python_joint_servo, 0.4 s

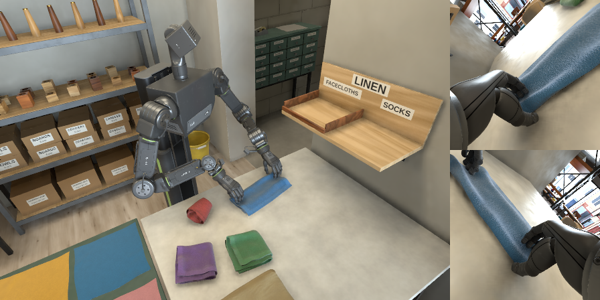R joints -11 29 -38 131 -20 -73 51, 365 -125 20, 16 -1 -99, 99 -4 16, 40, tips 13 13 104, 18 66 105, 3 66 105, -11 66 102, -23 68 91. L joints 12 33 -45 116 9 -61 34, 448 85 18, 13 -5 -99, -92 37 -13, 40, tips 13 -13 105, 17 -66 106, 3 -66 105, -10 -67 102, -23 -68 92. Torso joints 715. Base. Camera 827 -860 907, -45 67 -58, 86 51 -8
right.servo_j([-0.193, 0.498, -0.660, 2.287, -0.355, -1.281, 0.894])
right.gripper.move(0.040)
right.move_thumb(0.013, 0.013, 0.104)
right.move_index(0.018, 0.066, 0.105)
right.move_middle(0.003, 0.066, 0.105)
right.move_ring(-0.011, 0.066, 0.102)
right.move_little(-0.023, 0.068, 0.091)
left.servo_j([0.210, 0.570, -0.778, 2.032, 0.149, -1.065, 0.587])
left.gripper.move(0.040)
left.move_thumb(0.013, -0.013, 0.105)
left.move_index(0.017, -0.066, 0.106)
left.move_middle(0.003, -0.066, 0.105)
left.move_ring(-0.010, -0.067, 0.102)
left.move_little(-0.023, -0.068, 0.092)
torso.move(0.715)
base.move(0.000, 0.000, 0.000)

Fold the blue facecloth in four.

right.servo_j([-0.194, 0.498, -0.659, 2.269, -0.357, -1.264, 0.900])
right.move_ring(-0.011, 0.067, 0.102)
right.move_little(-0.023, 0.069, 0.091)
left.servo_j([0.207, 0.565, -0.781, 2.017, 0.143, -1.051, 0.587])
left.move_thumb(0.012, -0.013, 0.105)
left.move_middle(0.003, -0.067, 0.105)
left.move_ring(-0.010, -0.066, 0.102)
